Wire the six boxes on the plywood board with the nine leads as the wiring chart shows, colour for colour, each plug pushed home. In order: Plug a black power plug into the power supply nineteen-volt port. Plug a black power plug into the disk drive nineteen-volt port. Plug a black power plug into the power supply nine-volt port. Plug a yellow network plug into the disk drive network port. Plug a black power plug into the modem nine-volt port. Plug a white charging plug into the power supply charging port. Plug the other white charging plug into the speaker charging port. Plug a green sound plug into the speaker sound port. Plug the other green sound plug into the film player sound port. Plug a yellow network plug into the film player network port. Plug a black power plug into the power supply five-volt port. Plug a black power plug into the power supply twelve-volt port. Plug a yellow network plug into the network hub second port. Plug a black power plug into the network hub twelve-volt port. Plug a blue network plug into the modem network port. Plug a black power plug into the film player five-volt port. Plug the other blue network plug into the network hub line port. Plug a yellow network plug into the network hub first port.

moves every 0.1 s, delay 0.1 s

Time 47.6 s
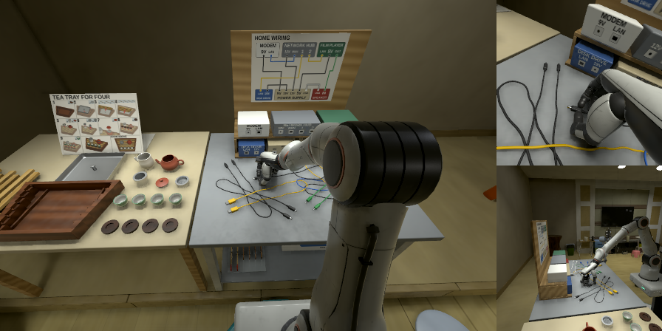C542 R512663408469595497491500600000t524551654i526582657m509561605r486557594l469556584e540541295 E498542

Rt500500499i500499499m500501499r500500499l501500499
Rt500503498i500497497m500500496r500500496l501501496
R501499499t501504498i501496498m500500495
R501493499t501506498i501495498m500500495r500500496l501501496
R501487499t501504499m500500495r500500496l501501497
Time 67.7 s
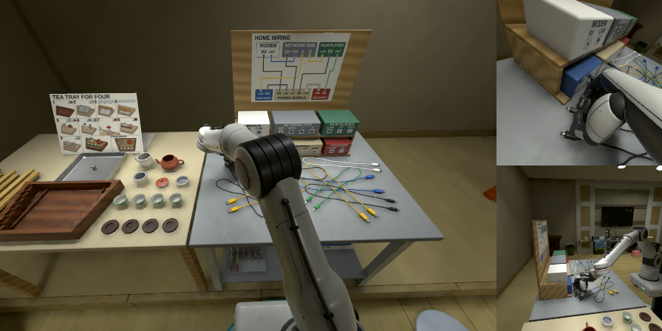C542 R486663434489595528593500537000t525550654i526578657m509561596r486557586l470557578e510560316 E498542

R503492494m500501497r499502498l500501498
R506493489t500502500i500497499m500501499
R508496486m500501501
R509500485m500500502r500501501l501499501
R507504487i500498499m500500502
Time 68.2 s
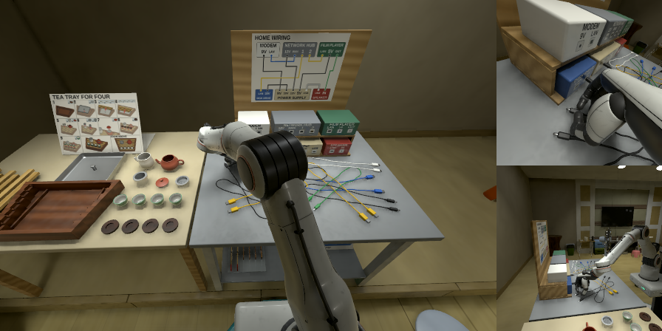C542 R489660429489595529593500537000t525550655i526578657m509563594r486559584l469558576e512555312 E498542

R504507492
R502506497
hold
hold
Rt500503499i500497499
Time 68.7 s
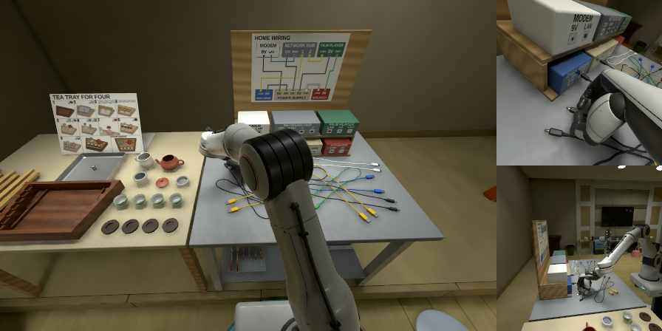C542 R490662427489595529593500537000t525550654i526578657m509562595r486559585l470557577e512555311 E498542

R501499499
Rl500501500
Rm500500499r500500499
hold
R501499499
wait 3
Rt500502499l501500500
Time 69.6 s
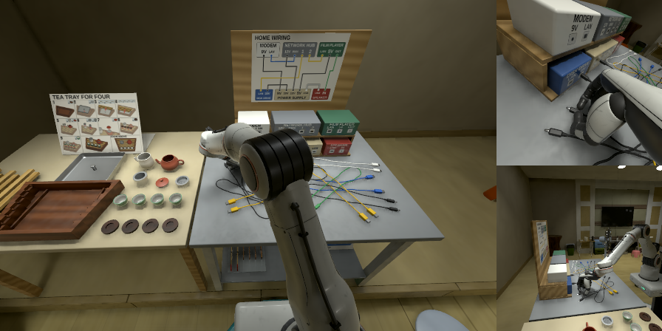C542 R490662426489595529593500537000t525550655i526578657m509562594r486559584l469558577e512555311 E498542

Rt500501500i500499500l501500500
Rt500499500i500501500l499500500
Rl499500500
Rt500498500i500502500
Rt500497500i500503500l501500500
Rt500495500i499506500m500500501r500500501l501500501
Ri499506500m500500503r500499503l501498504
Rt500499500m500501505l501498504
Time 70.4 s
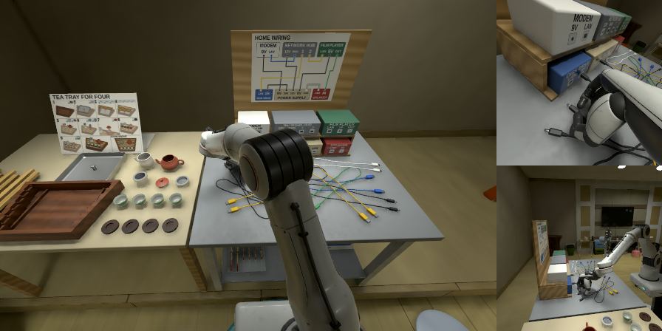C542 R490662426489595529593500537006t525546655i526583657m509562595r486559585l469558577e512555311 E498542

Rt500502500m500501506r500500503l501499505
Rr500500503l501499503
R500500499500502500500m500500503r500500503l501500503
R499503499500505500500m500500503r500500503l500500502
R499503499r500500503l500500502
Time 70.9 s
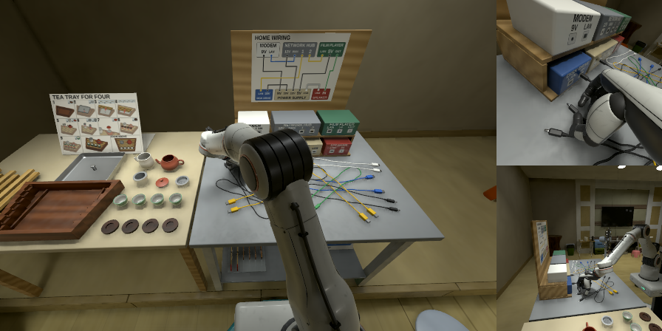C542 R490662426489595529594500535006t525547655i525586657m509563602r486558590l470555583e511556312 E498542

Rm500500502
Rm500499502r500499502
hold
hold
hold
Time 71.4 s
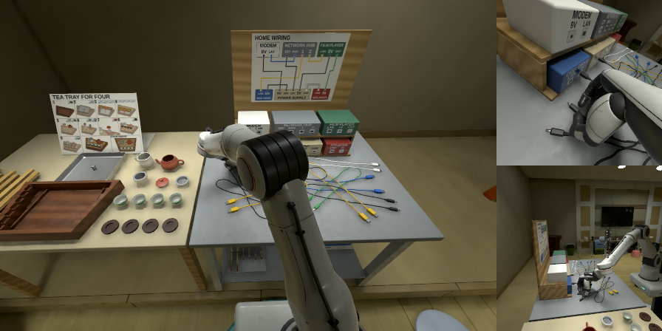C542 R490663426490595529594500533006t525547655i525586657m509562605r486557593l469555585e511556312 E498542

R500500499
hold
R501500499
R501500499
hold
hold
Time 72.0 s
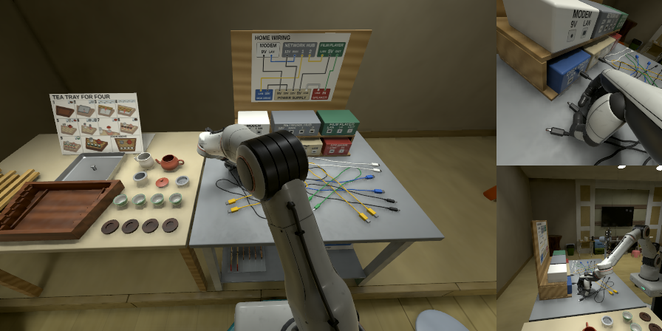C542 R490664426490595529594500533005t525547655i525586657m509562605r486557593l469555585e511556312 E498542

Ri500500499
Rt500505500i501495500
hold
Ri500495500
Rt499503500i500495500
Rt500500499i500498499l501500499
Rt500503498i501496498m500500496r500500496l501501497
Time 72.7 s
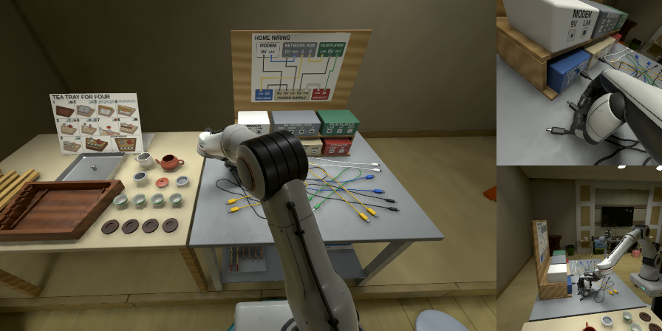C542 R490664426490595529594500533000t525551655i526581657m509562605r486557593l469555585e511556312 E498542

Rt500504498i501495497m500499495l501501496
Rt500503500i501496499r500500496
Rt500502500i500498499m500500495r500500496l500500496
Rr500501496
Rl500501497
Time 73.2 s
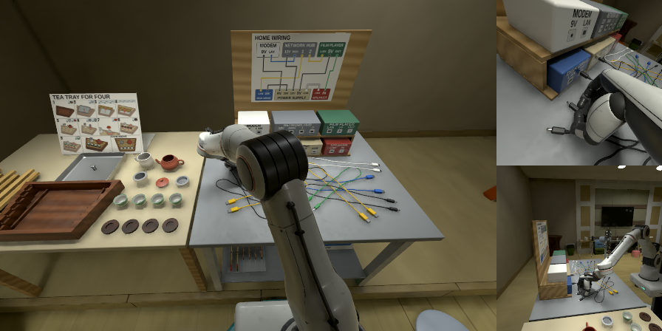C542 R490664426490595529594500533000t525551654i526580657m509561599r486557588l470556580e511556312 E498542

Rm500501499l500501499
Rt500499500i500500499m499500503r499500503l500500502
Rt500497500i500503500m499500507l501499506
Rt500496500i500505500m499500508
Ri499504500m500499504r500500503l501499504
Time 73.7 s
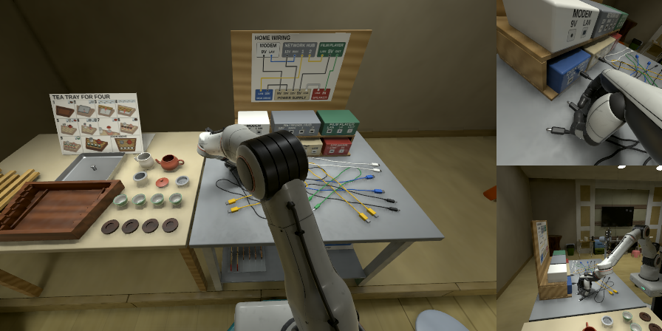C542 R490664426490595529594500533002t525550654i526584656m509561603r486558589l470556582e511556312 E498542

Rt499497501i499503500m500500503r500500503
R501499500500502500500r500500503
R503499502500504500500m500501501r500500503l500500501
R504499503500506500500r500499502
R504499504500507500500i500499500
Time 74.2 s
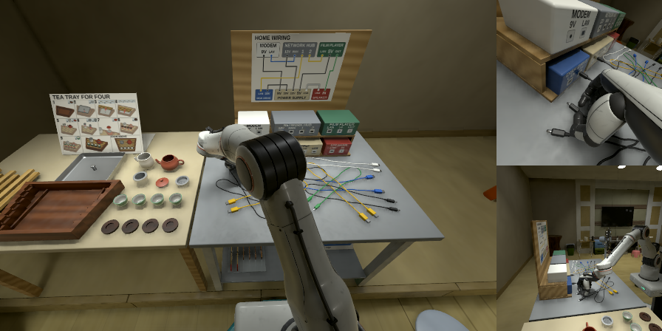C542 R490663427491595529596500529006t524547655i525587656m509562605r486558593l470555585e511557313 E498542

R503499503500506500500
hold
R502499500t501501500
hold
hold
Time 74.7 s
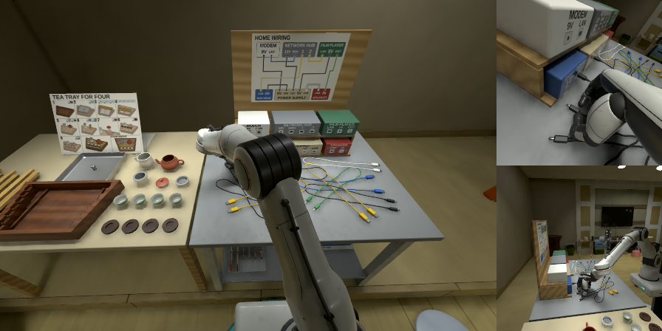C542 R491663428493595529597500522005t524547655i525586657m509562605r486557594l470555585e510559315 E498542

hold
hold
R501500499
hold
R501500499
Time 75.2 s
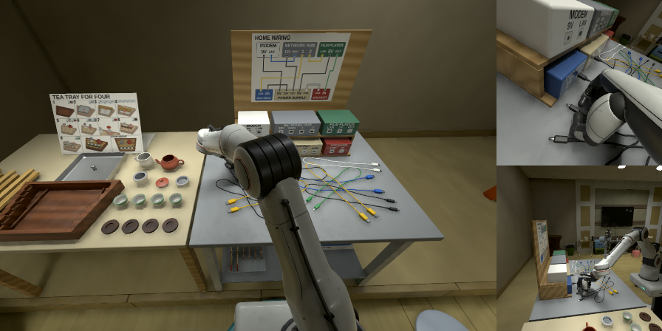C542 R491664428493595530597500522005t525547655i525586657m509562605r486557594l470555585e510560315 E498542

hold
hold
hold
Rt499502500i500498500
Rt499504500i500495500
hold
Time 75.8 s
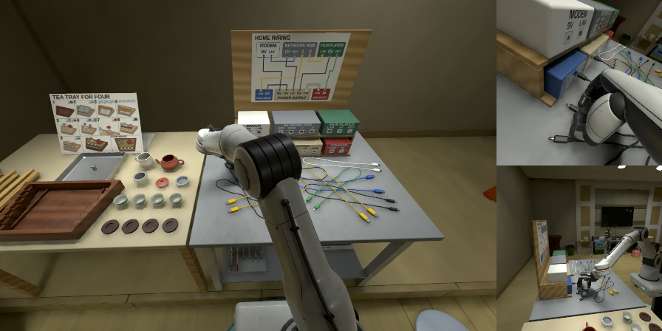C542 R491664428493595530597500522003t524549654i525585657m509562605r486557594l470555585e510560315 E498542

Rt500503500i501495500
Rt500499500i501495500
Rt500500499i500498499r500500499l501500499
Rt500502499i500497498m500500496r500501496l501500496
Rt501505498r500500496
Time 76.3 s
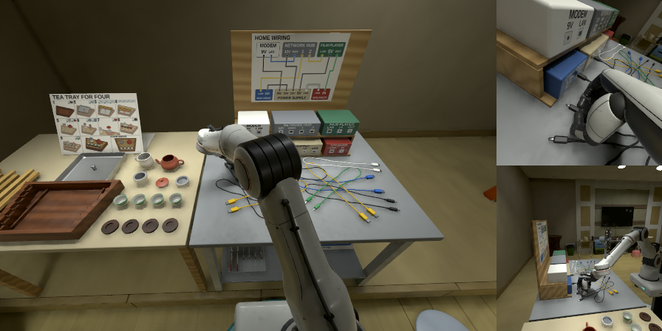C542 R491664428493595529597500522000t524550654i526581657m509562605r486557593l470555584e510560315 E498542

R500494499t501506498i501496498m500500495r500500496l501501496
R501487499t500503499i500498499m500500495r500500496l501501496
R502478499501500500500t500501500i500499499r500501496
R503472498501501500500m500500496r500501496l500501497
R508468494500502500500t501503500i501497499m500500496r500501496l500501497
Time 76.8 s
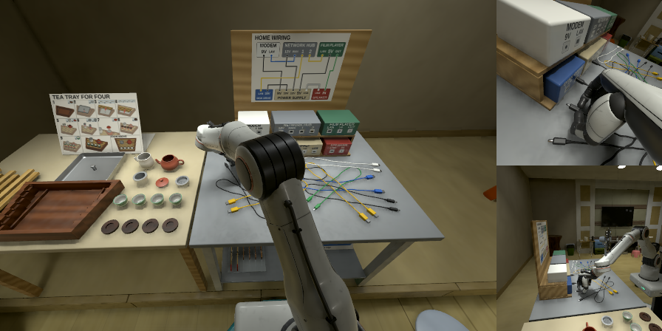C542 R492656428494595530598500522000t524551654i526581656m509562597r486558586l470557577e511557313 E498542

R515466489500503499500t501503499m500500496
R527472482500504499500m500501497r499502498l500501498
R537480475500504499500t500504498i500496498m500501497r499502498
R543491470500504499500i500495498m500501497r499502498l500501498
R545496468500504499500t500505498r500502498
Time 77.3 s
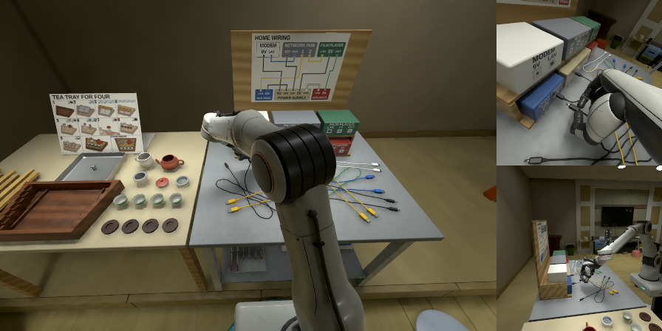C542 R504644419496595531599499517000t525552654i526581657m509563592r486559582l469558575e517549305 E498542

R547501471500504499500t501506498i501494497m500501498r500502498l500501498
R548504476499504498500i501493496r500501498
R544512492499505498500
R537518511500505498500t501507497
R525522524499504498500t500506498i501494498
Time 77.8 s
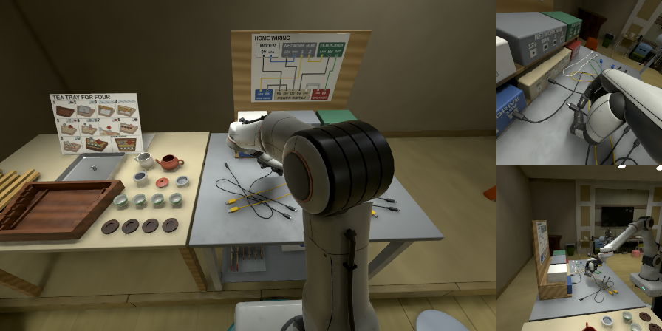C542 R529647410500595532600497509000t525552654i526580656m509564589r486561580l469560572e527541295 E498542

R511519529499503499500i501493497
R503515526500502499500t501507497
R501511520501501499500
R500505510
hold
